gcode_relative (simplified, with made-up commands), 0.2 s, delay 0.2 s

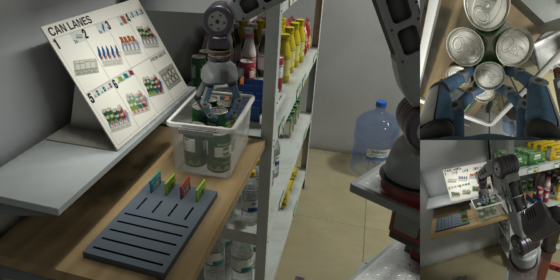R 643 -401 144, 0 0 -100, -90 45 0, 49, tips 19 -33 146, 18 32 146, -18 16 145, -18 -17 144. Base. Camera 1387 407 600, -59 -68 -44, -75 66 -1

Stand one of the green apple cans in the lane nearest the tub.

G91 G1 X-0.5 Y0.6 Z27.5 A0.0 B0.0 C0.0 S32.9
